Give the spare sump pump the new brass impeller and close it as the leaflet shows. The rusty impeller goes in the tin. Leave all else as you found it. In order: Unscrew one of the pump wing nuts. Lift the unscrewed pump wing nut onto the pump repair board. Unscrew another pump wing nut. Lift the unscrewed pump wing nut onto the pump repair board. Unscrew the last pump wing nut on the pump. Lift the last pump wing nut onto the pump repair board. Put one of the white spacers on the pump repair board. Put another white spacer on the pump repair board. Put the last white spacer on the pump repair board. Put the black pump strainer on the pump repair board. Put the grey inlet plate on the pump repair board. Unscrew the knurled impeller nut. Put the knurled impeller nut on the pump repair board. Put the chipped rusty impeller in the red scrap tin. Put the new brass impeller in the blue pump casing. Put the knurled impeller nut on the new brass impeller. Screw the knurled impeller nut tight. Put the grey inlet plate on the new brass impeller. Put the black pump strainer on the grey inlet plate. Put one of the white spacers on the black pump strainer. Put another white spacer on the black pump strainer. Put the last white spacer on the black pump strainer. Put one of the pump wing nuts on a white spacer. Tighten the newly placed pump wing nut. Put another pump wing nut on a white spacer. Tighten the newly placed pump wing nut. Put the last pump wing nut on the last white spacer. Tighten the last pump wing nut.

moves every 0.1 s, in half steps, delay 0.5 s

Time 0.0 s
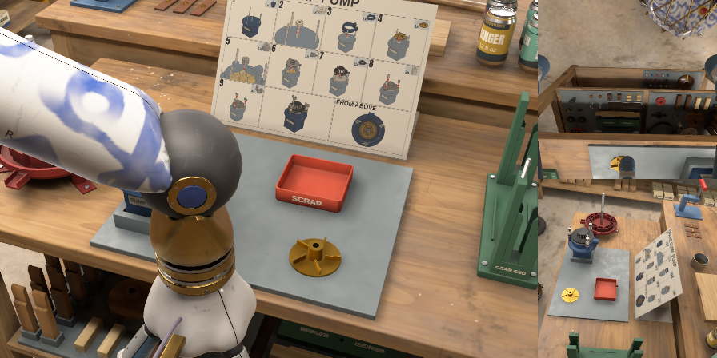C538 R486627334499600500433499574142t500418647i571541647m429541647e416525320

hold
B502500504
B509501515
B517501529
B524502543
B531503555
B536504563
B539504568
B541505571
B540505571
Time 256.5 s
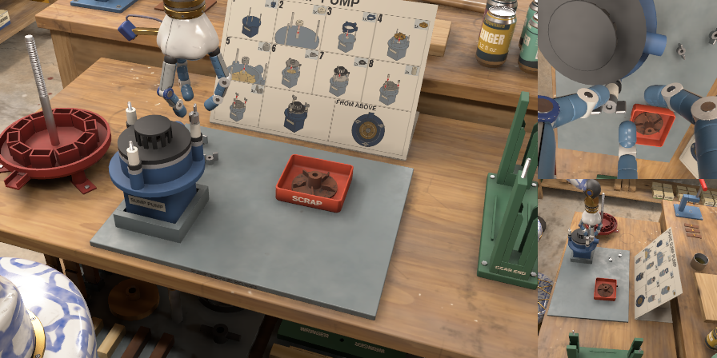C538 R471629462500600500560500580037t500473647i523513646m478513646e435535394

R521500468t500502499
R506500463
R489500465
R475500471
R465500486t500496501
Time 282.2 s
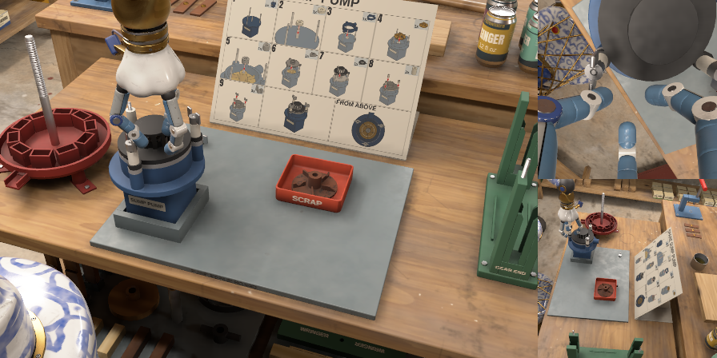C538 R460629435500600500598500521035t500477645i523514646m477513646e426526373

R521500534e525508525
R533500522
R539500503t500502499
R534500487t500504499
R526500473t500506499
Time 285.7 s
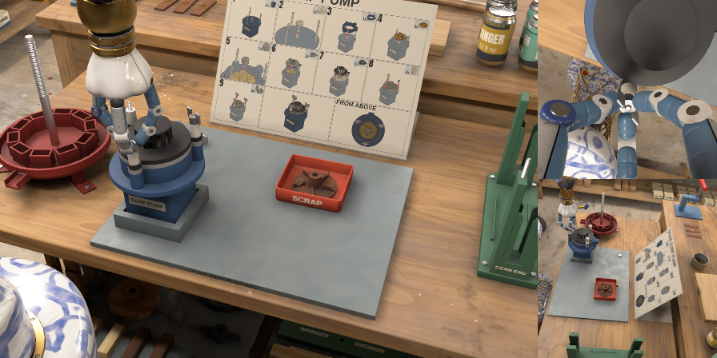C538 R450631437500600500584500445011t500486646i513507645m489506645e424526373

R506500501
hold
R502500501500500500500
hold
hold
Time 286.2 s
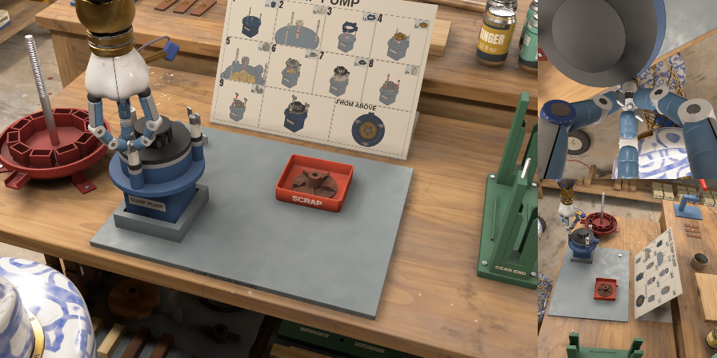C538 R449631438500600500519500402011t500486646i515506646m492506644e424526373

hold
R500500500500500500500
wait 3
R502500501i485494493m506496496
R504500500t500506496i488496494m504497497
R509500500503502499500t500497499i496500498m495502501
Rt500489501i505505500m487507503
R506498501500502500500t500488501i508507501m485508503
Rt500487501i509507501m488507502
Rt500490501i505504501m494504501
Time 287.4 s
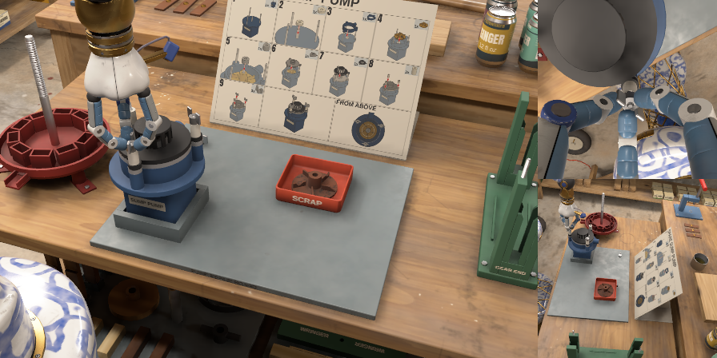C538 R449631438499600499520499402010t500487646i516507646m493505643e424526373

R500498500t500497500i501501500
R500492500t500501500
R500470500t500503500
R501452503500496500500
R507454522500480500500
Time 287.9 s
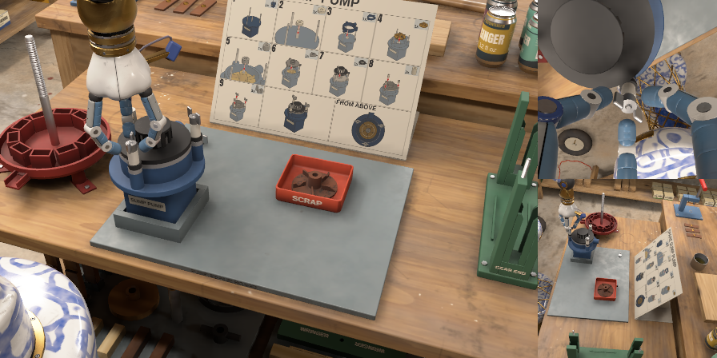C538 R450631438500600500519500402035t500474646i522512647m478512646e424526373

R513466548500460500500
R519482576500430500500
R524494595500404500500
R527500603501392498500
R527502603501390498500
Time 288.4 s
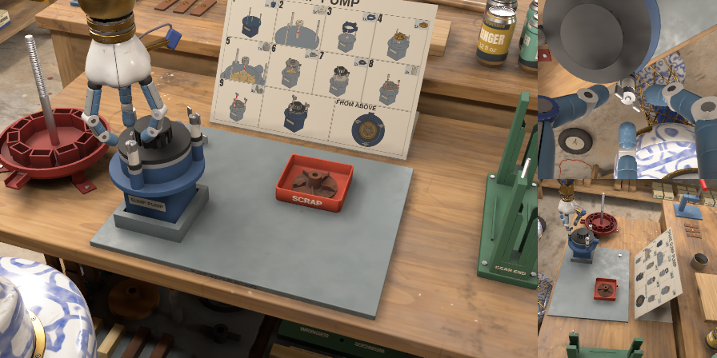C538 R450625438500600500520500402038t500473647i523514647m476514647e422525371

R527502603501388498500
R527506603503388499500
R525516602503388499500e554566577
R526528600501390498500e553578578
R525544593501390498500
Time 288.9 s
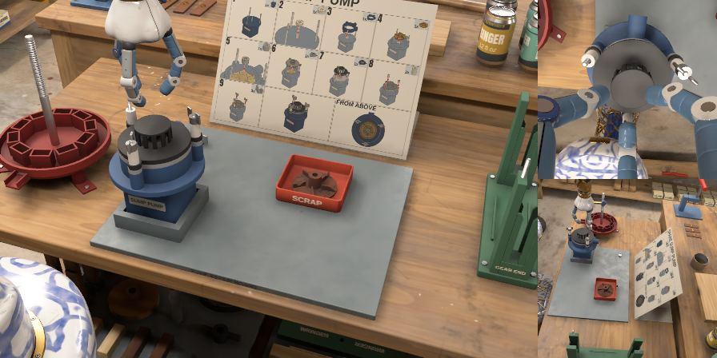C538 R455620459499600499579500439038t500473647i523514647m476514647e430530387

R521560584503388499500
R517576570503388499500
R514588555503388499500
R511598540503388499500
R506604526501390498500
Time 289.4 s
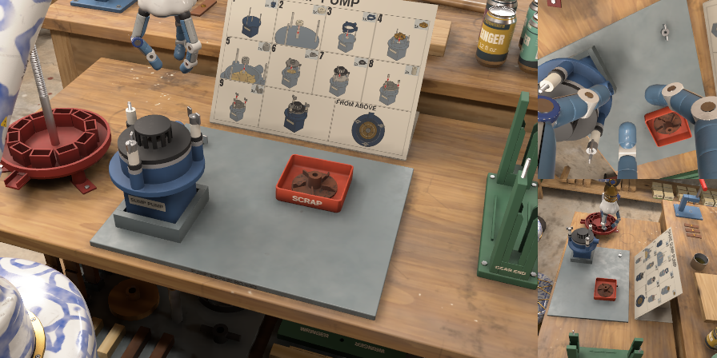C538 R462624487500600499592501540038t500473647i523514647m476514647e444547409

R504606514501396498500
R501604507503406499500
R499584502503438499500
R498558499501472498500
R498530499501490498500
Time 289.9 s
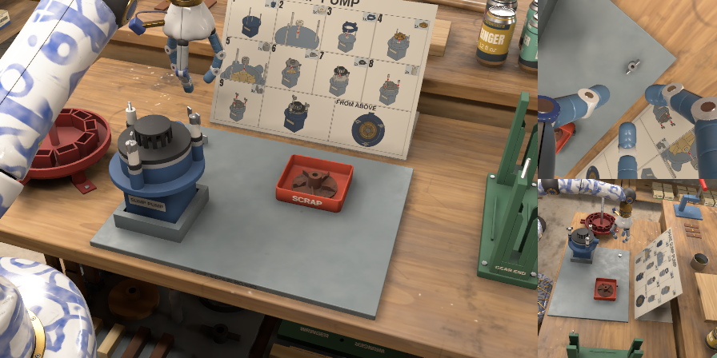C538 R467645504499600499509501600038t500473647i523514647m476514647e451571425

R500510500
hold
hold
hold
R500502500
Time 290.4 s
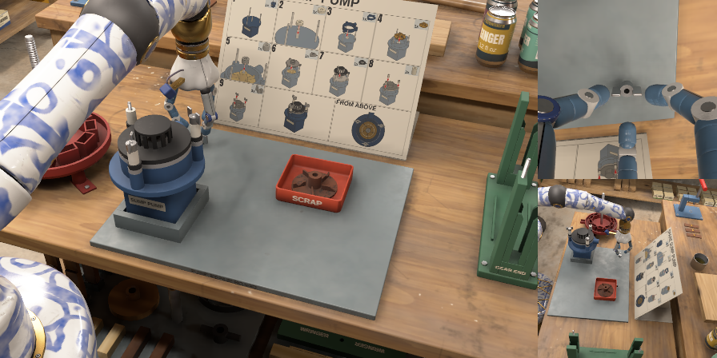C538 R467669506500600499443500582038t500473647i523514647m476514647e455583429

R502506501
R502508501
R500508500
R500508500
R500510500
R500510500
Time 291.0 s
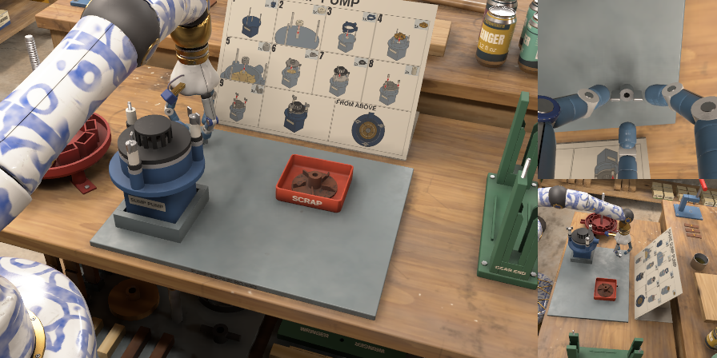C538 R467671506500600500442500582038t500473647i523514647m476514647e455584429

R500510500
R500510500
R500510500
R500508500
R500508500
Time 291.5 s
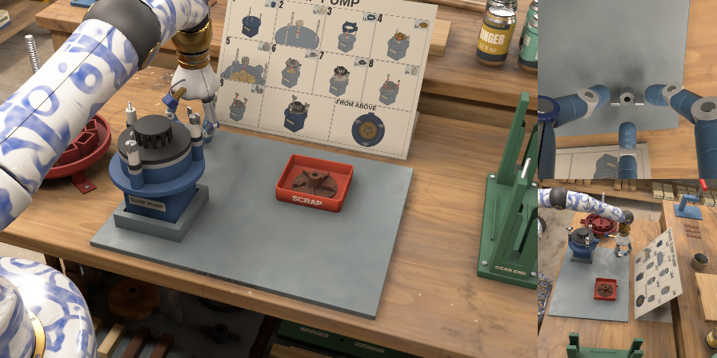C538 R467673506500600500442500582038t500473647i523514647m476514647e455585430

hold
hold
R498500499
hold
Rt500503500i497498500m502498500
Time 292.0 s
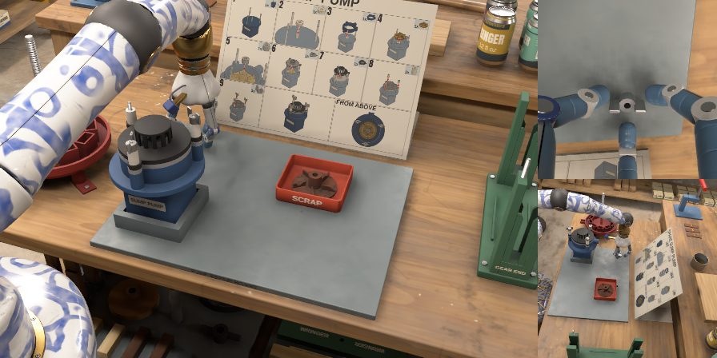C538 R467676506500600500442500582038t500473647i523514647m476514647e455587430

Rt500508500i493496500m507496500
Rt500512500i489494500m511494500
Rt500509500i493496500m508495500
Rt500504499i494497498m506497498
Rt500502500i498499500m502499500
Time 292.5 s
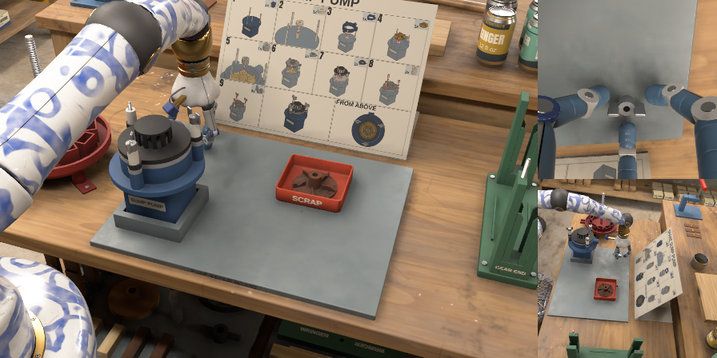C538 R467677506500600500442500582038t500473647i523514647m476514647e455587430

Rt500503499i496498498m504498498
Rt500507497i492495496m509495496
Rt500510495i487493493m514492492
Rt500510495i488493493
R500496500
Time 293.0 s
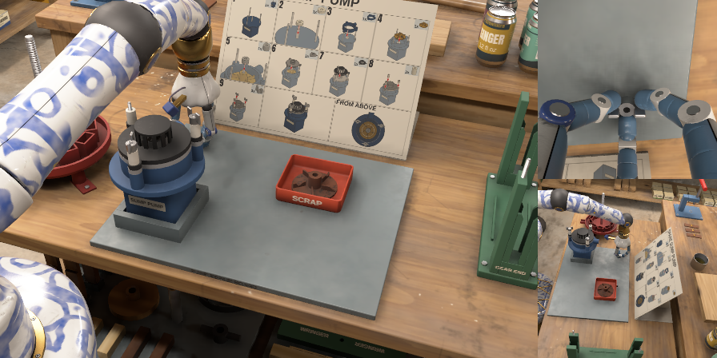C538 R467677506500600500442500582016t500484647i514508647m486508647e455587430

R500482500i489495494m513492493
R500462500e506486492
R500434500499496502500e502474488
R501410498499490502500e498462487
R497396496500484500500
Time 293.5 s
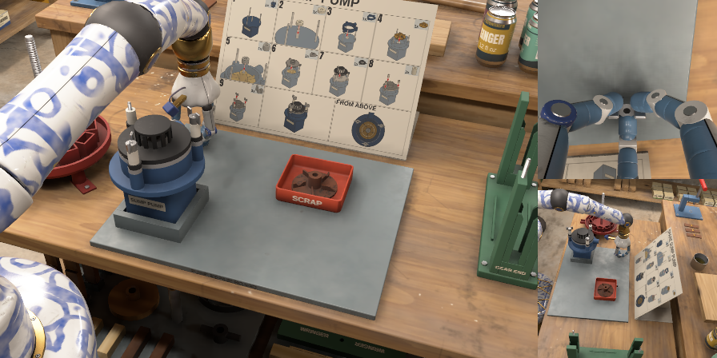C538 R467677506500600500442500582011t500487646i511506645m487508646e455587430

R497394494500478500500
R492394485500474500500
R488398476498474499500
R479404459498474499500
R469414447499474502500
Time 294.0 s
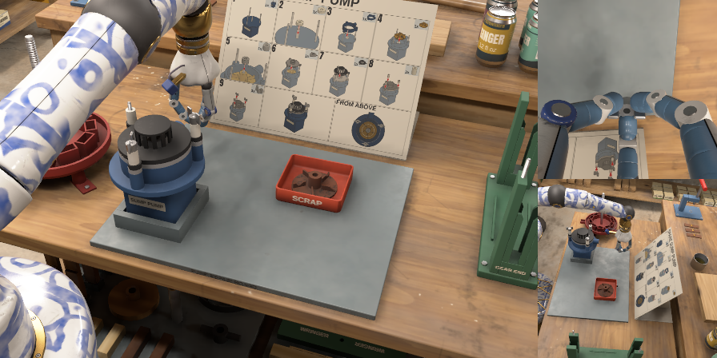C538 R467663506500600500439500580011t500487646i511506645m487508646e455581428

R463430433499476502500
R455446422497474501500
R451462413497474501500m513491492e492430421
R449476409497476501500e487436418
R450490410497478501500
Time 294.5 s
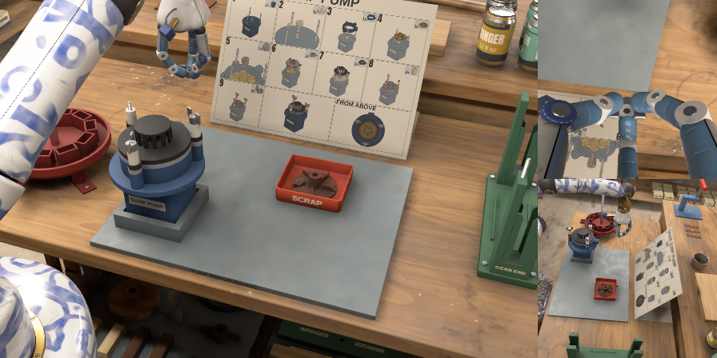C538 R464635501500600501423500563011t500487646i511506645m487508646e454564420

R455500419497480501500
R468512445499488502500
R482522470
R493516487496498503500
hold
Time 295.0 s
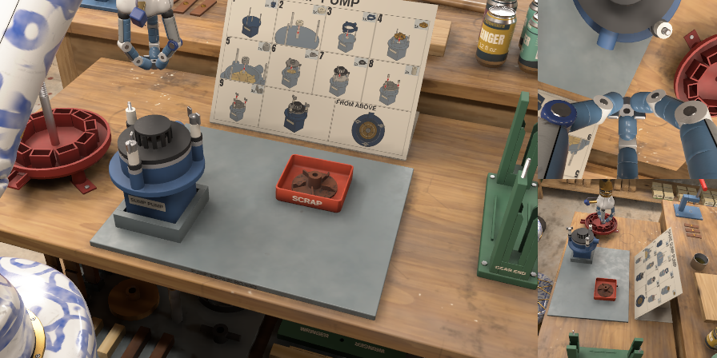C538 R452621479500600501410500543011t500487646i511506645m487508646e451543398

hold
R500500500
R500502500
R500506500
R498508499
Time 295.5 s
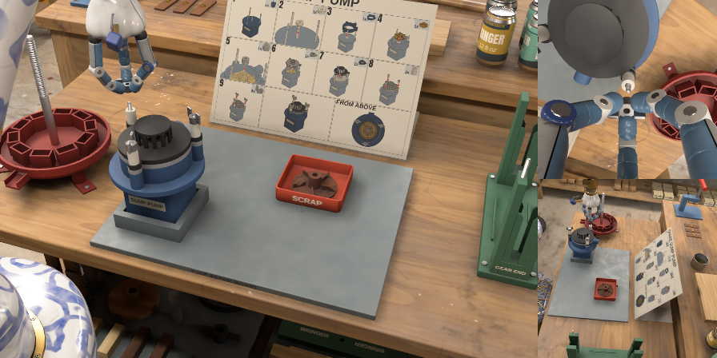C538 R445623466500600500406500534011t500487646i511506645m487507646e447535388

R498510499
R499510497i489496494m513491492
R501510498
R500510500
R498510499
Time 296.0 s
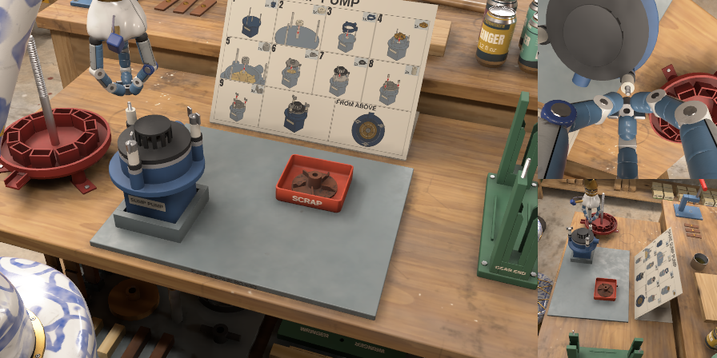C538 R445624466500600500406500534011t500487646i511506645m487507646e447536388

R500510500
R500510500
R500508500
R501508498
R501510498
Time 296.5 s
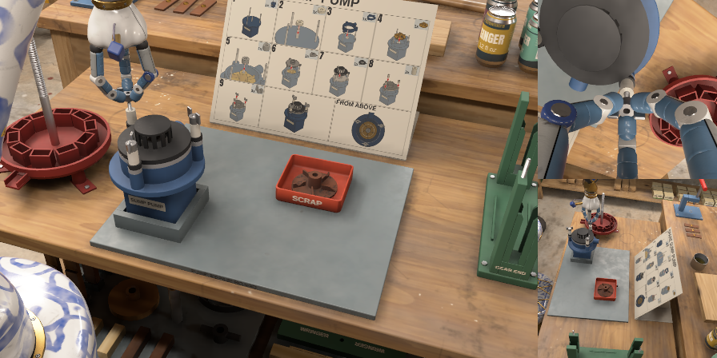C538 R445627465499600500406500534011t500487646i511506645m487507646e448536389

R500508500
hold
hold
hold
R500500500503520499500
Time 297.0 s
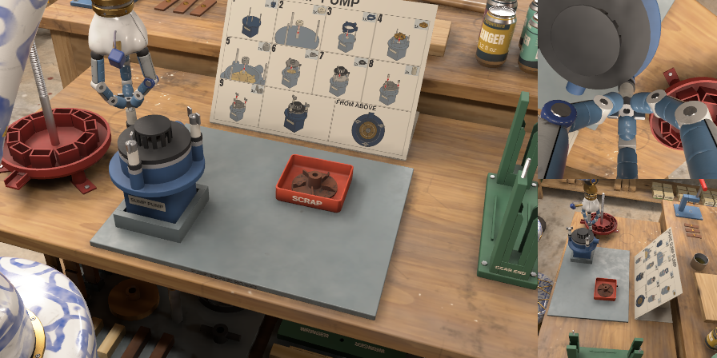C538 R445630465500600500406500534011t500487646i511506645m487507646e448537390

R501500503503542499500
R501500503500568500500
R501500503499588502500
R501498503501598503500
R501498503502600501500
R501498503500598500500e485496503
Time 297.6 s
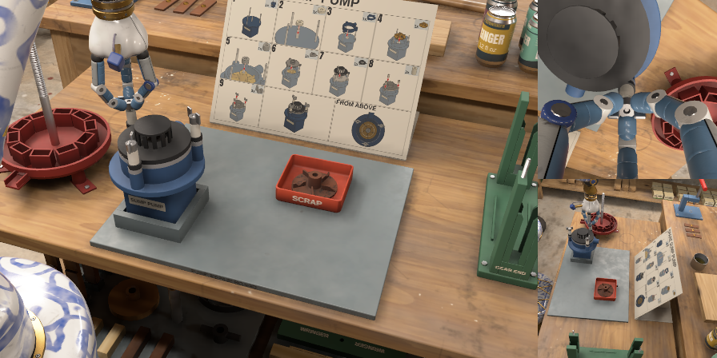C538 R445631465500600500408500539011t500487646i511506645m487507646e448537390

R501498503500598500500i487498495
R502500501502600501500
R500498500502600501500
R502498501502598501500
R502500501502598501500
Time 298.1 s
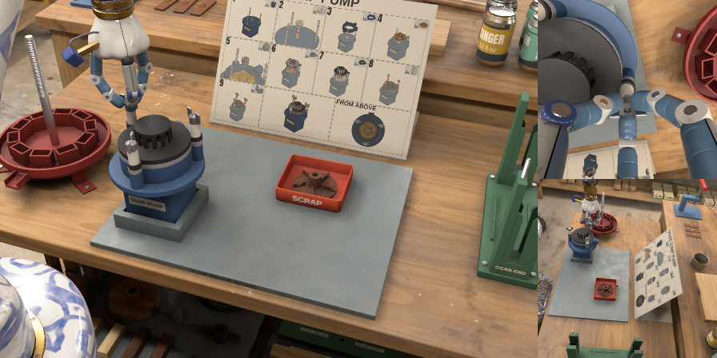C538 R445631466500600500465500594011t500487646i512505645m488507646e442535391

R500498500499598502500
R500498500499592502500
R500500500500556500500
R500498500501518498500
hold
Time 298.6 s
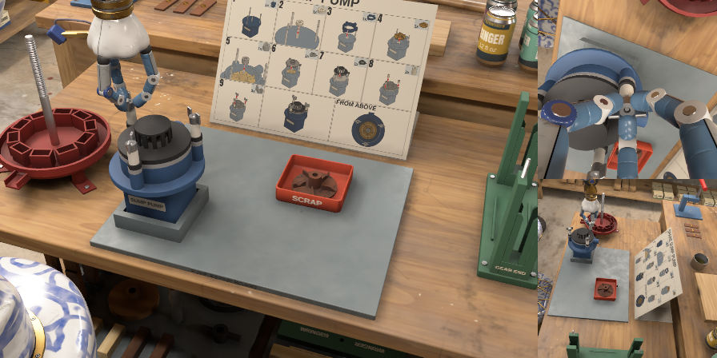C538 R445631466500600500555500583011t500487646i512505646m488507646e437534392

R501498498500500500500
Rt500506497i490498495m509493495
Rt500502499i496499498m503498498
Rt500499500i501500500m499500500
R500496500t500499500i501501500m499501500
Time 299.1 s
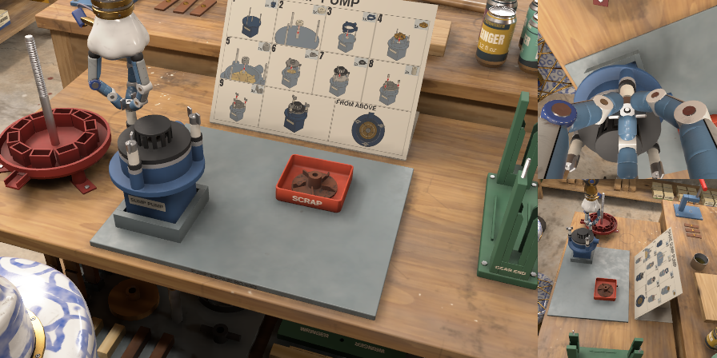C538 R445631466500600500594500535011t500487646i511505646m488507646e434533393

R500494500t500498500i501501500m499501500
R501492498t500498500i502502500m498501500
R501492498t500494500i506504500m495502500
R501494498t500488500i511508500m491505500
R503496504i509507500m493504500
R510496519t500495500i505504500
R520498535
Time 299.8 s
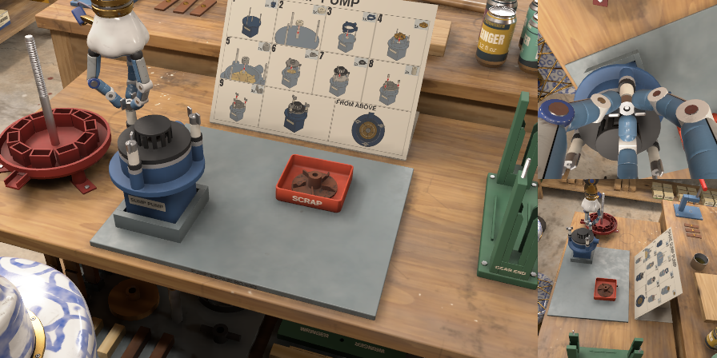C538 R445630466500600500594500535016t500484646i514506646m486509646e434533392

R527500535
R532500524
R535500507
R536500492
R528500477
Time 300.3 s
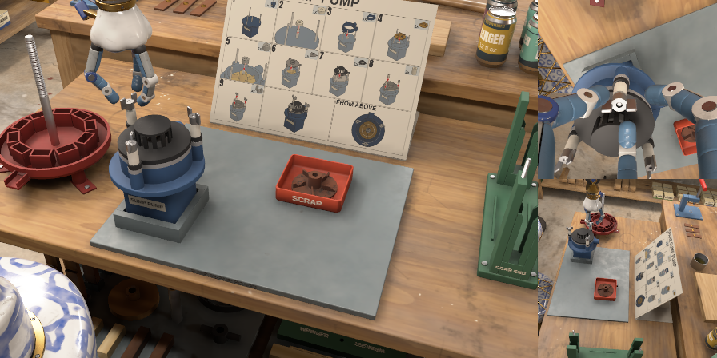C538 R446629469500600500594500535037t500473646i524513646m477513646e434534393

R518500466t500501500e505488473
R502500462
R485500465
R469500477
R464500492t500498501
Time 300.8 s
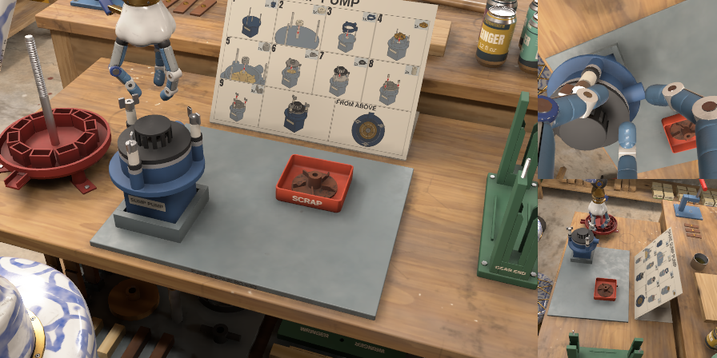C538 R455629472500600500594500535038t500472647i524513646m477513646e438537398

R464500508
R470500522t500496501
R482500534t500495501
R497500539t500495501
R515500535t500498501
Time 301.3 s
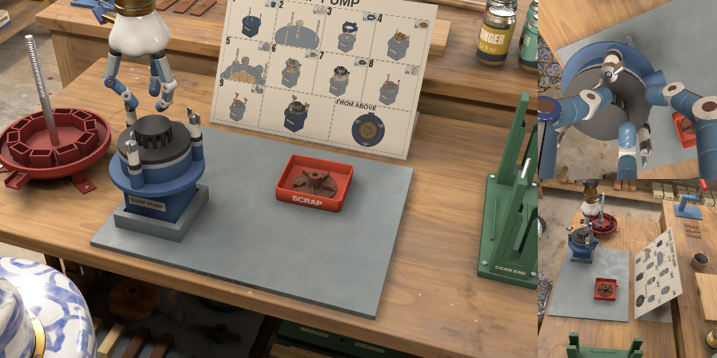C538 R452629464500600500594500534036t500476646i524513646m477513646e436533391

R529500527
R536500510t500503500
R538500493t500505499
R530500478t500506498
R519500465t500506498
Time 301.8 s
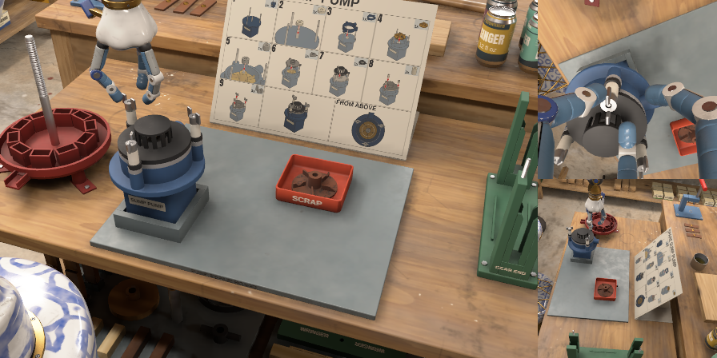C538 R448629471500600500594500535040t500469647i524513646m477513646e436535395

R503500461t500505498
R485500465
R471500478
R464500492t500498501
R464500508t500496502
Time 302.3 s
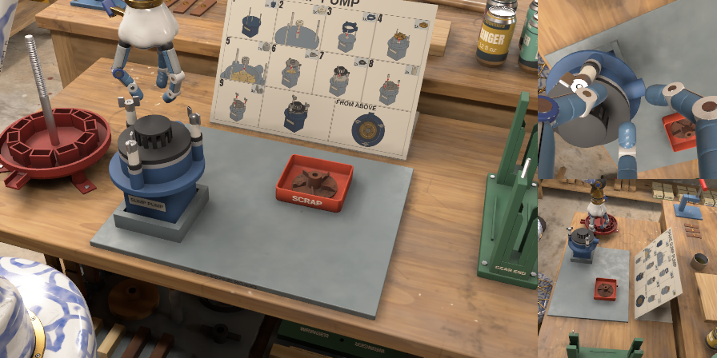C538 R456629470500600500594500534039t500472647i524513646m477513646e439537396

R468500522t500494502
R480500533t500493502
R497500539t500493502
R517500536
R530500525
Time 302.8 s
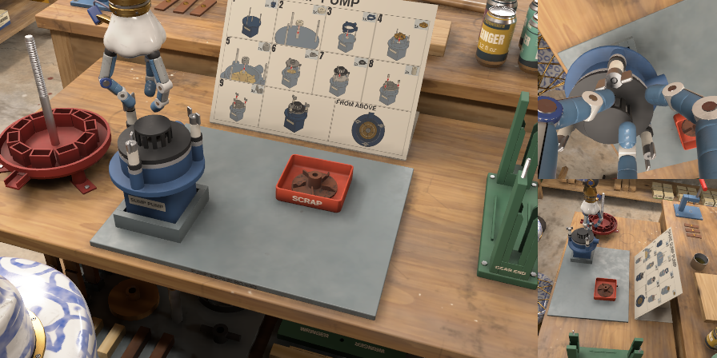C538 R451629464500600500594500534034t500479645i524513646m477513646e435533391

R536500508t500503500
R538500493t500505499
R530500478
R518500466t500506498
R500500462t500505498
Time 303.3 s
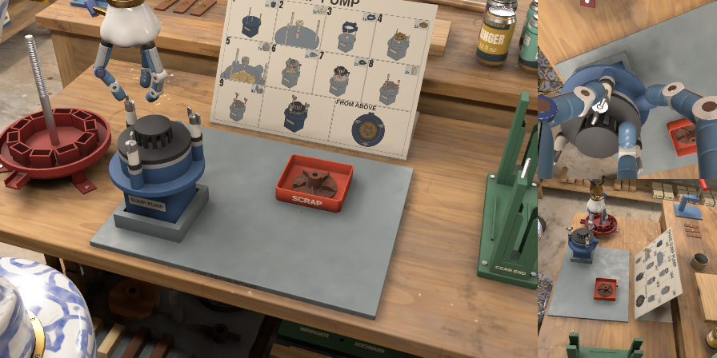C538 R449629472500600500594500535041t500468648i524513646m477513646e436536397

R485500465t500503499
R471500478
R464500492t500498501
R464500508t500496501
R468500522t500494502e504506514
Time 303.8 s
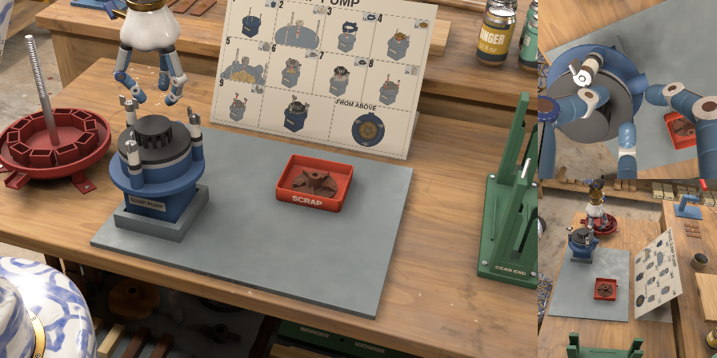C538 R456629468500600500594500534037t500474646i524513646m477513646e439536395

R482500534t500493502
R499500540t500493502
R515502535t500497501
R530500525
R536498508t500503500
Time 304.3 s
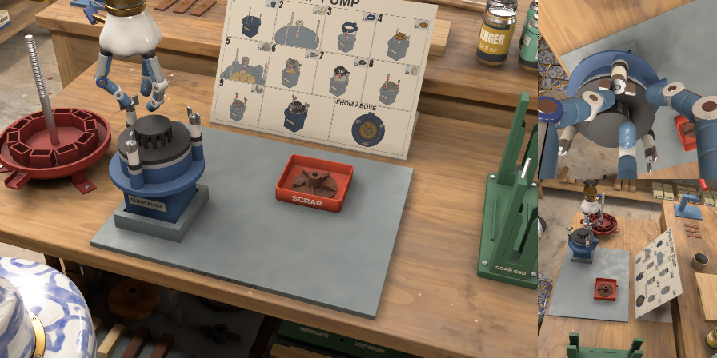C538 R449629465500600500594500535034t500478645i524513646m477513646e435533391

R536500492
R530500478t500506498
R518500466t500506498
R500500462t500506498
R485500465
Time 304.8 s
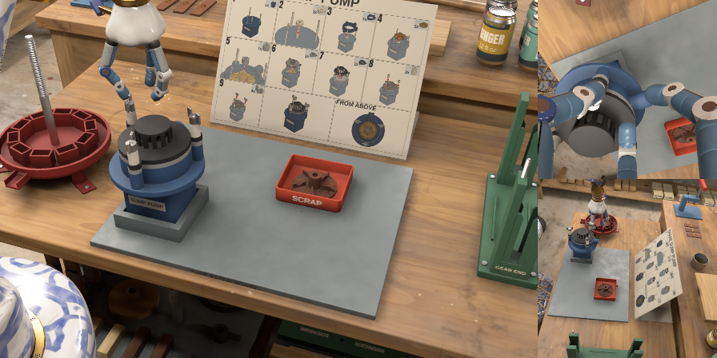C538 R451629473500600500594500535041t500467648i524513646m477513646e438537398

R471500478
R464500492t500498501
R463500510t500496502
R467502519500496500500t500494502
R472508514500482500500t500493502
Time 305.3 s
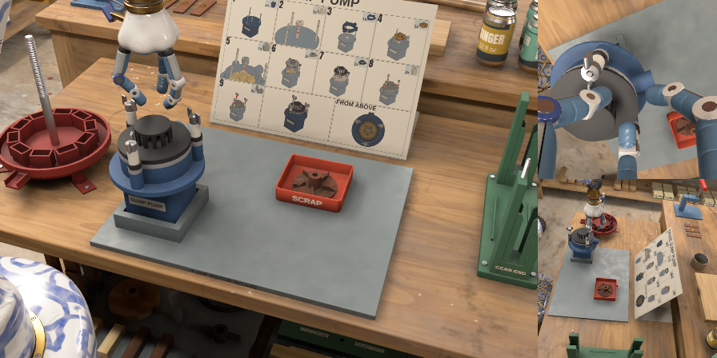C538 R456629466500600500594500534035t500476646i524513646m477513646e439535393

R478512504500468500500t500493502
R488508498500476500500t500496501
Rt500499500
R500500500500498500500t500502499
hold
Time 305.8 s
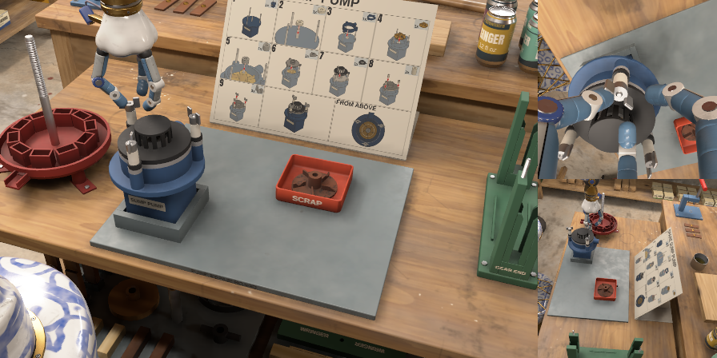C538 R447630466500600500593500538036t500476646i524513646m477513646e435533392

Rt500504499i498499500m502499500
Rt500508500i493496500m507496500
R500498500499502502500t500511500i490495500m510494500
R502498501499506502500t500511500i490495500m510494500
R503500499500510500500t500502499i497498499m503498499
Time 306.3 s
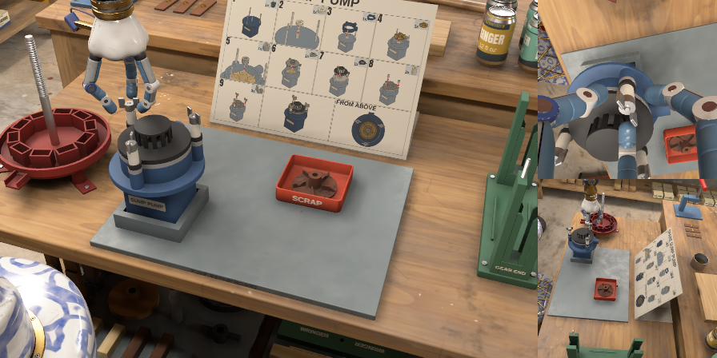C538 R445631466500600500586500550038t500472647i524513646m477513646e435533392

R500500500502516501500t500504497i496497497m505497496
R499500502502526501500t500507495i492495494m509495493
R501500503500558500500t500512495i488493494m513493493
R501498503500590500500m512494495
R499498502500606500500
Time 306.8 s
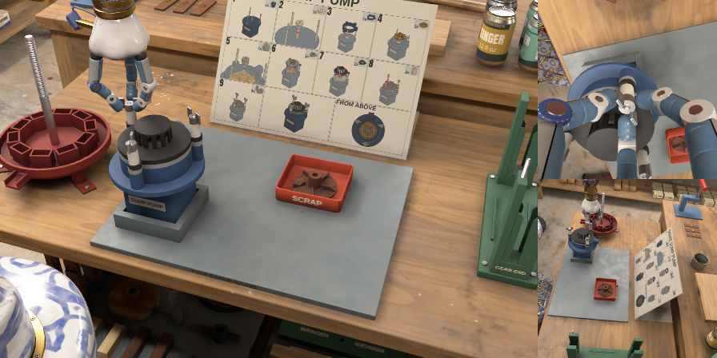C538 R445631466500600500588501548018t500482647i514508646m486508647e435533393

R499500502500608500500
R501500503502608501500
R501500503502608501500e490500502
R503500504500610500500
R503500504500602500500t500507497i492495496m507496496
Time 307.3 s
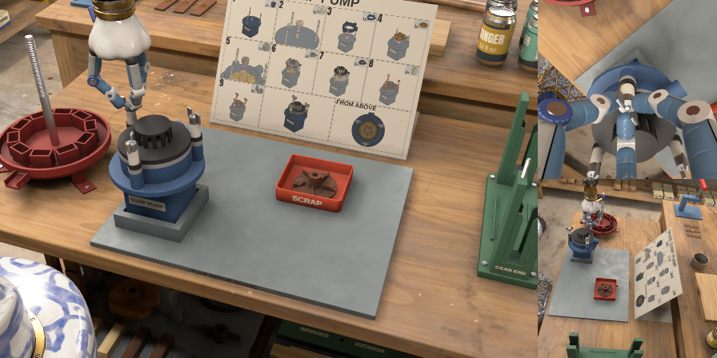C538 R445631465500600500600500496011t500485645i511507644m489505644e433533393

R503500504500564500500t500504499i496498499m502498499
R505502503500524500500
hold
R502500501500500500500
Rt500505497i491497496m503498498
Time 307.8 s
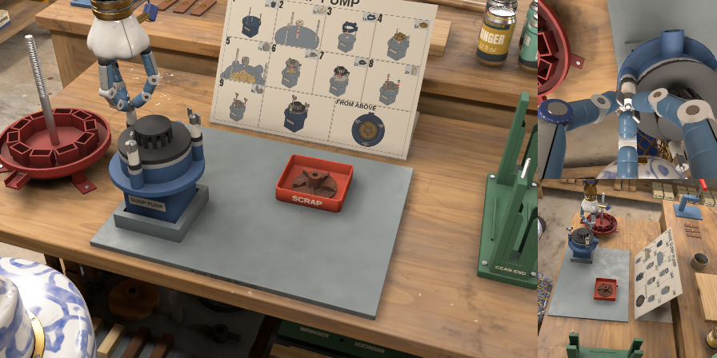C538 R444631465500600500549500413011t500485645i513507645m491506644e429533394

hold
Rt500506497i490496495m504498498
hold
R500500500500500500500
Rt500504498i492498497m501499499
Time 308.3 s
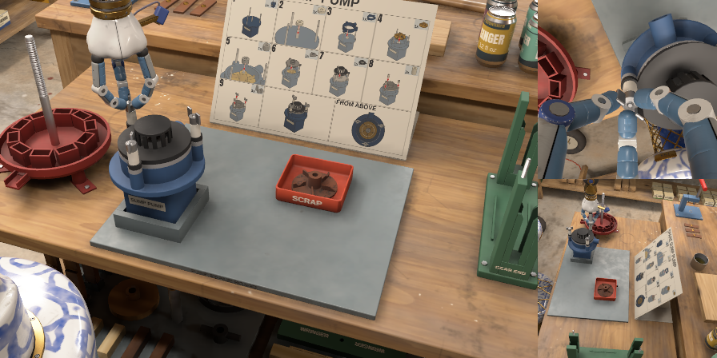C538 R444631465500600499533500405012t500485646i515507646m492505644e428533394

Ri493498497m500499500
hold
Rm501500500
R502500501t500501499i495499498m498502501
Rt500493500i502503500m490506502
Rt500487501i509507501m484509503
Rt500486501i510508501m485509502
Rt500489501i509506501m490506501
Rt500496500i504503500
R501498498
R501496498
R500478500
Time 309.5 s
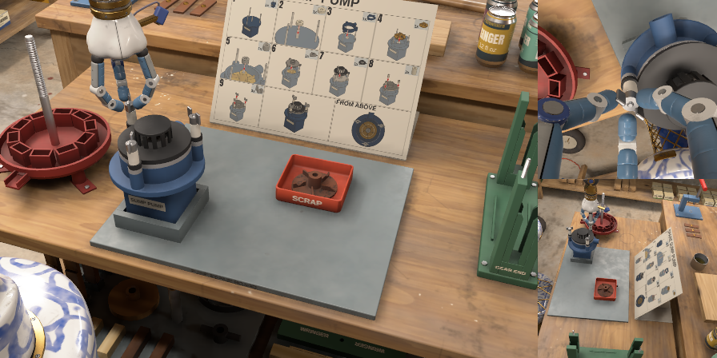C538 R444631466500600499533499406024t500479646i518510646m484509645e428533394

R500456500500498500500
R499430493500488500500
R497410485500476500500
R490414463500460500500
R482430436498444499500
